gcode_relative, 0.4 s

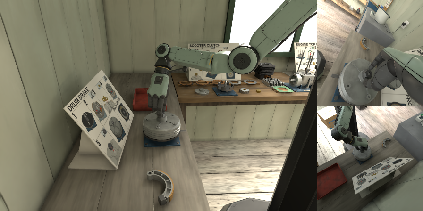R 487 -329 133, -1 -1 -100, 56 83 -1, 22, tips 19 28 148, 20 85 150, 8 52 88, -14 48 79. Camera 729 441 575, -25 -85 -45, -96 29 0

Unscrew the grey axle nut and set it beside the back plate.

G91 G1 X0.3 Y0.0 Z0.3 A0.4 B0.1 C-37.4 S20.8
